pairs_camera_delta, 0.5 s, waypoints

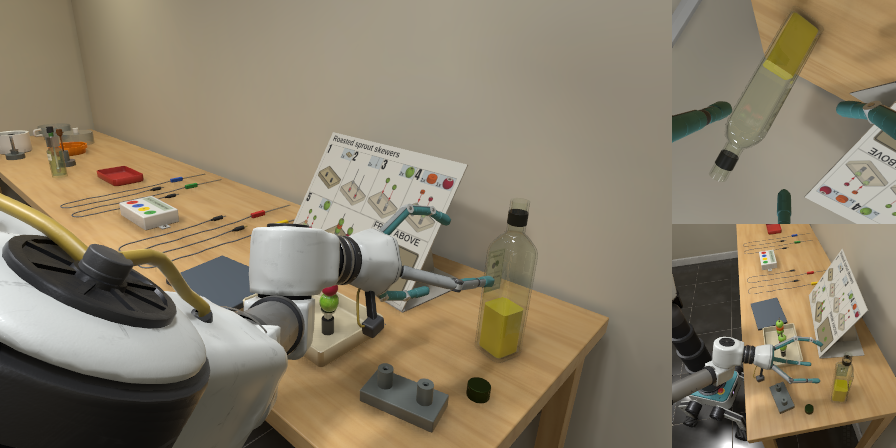R 171 60 694, 78 8 63, -58 -30 76, 119, tips 0 -66 200, 57 33 200, -57 33 200. Camera 474, 0 -93 -36

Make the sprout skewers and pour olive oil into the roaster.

position x=+13 y=+26 z=-6 rotation rx=-2.6 ry=+4.3 rz=+6.4 grip=+1 thumb thumb_x=+0 thumb_y=+0 thumb_z=+0 index index_x=+0 index_y=+0 index_z=+0 middle middle_x=-1 middle_y=-1 middle_z=+0
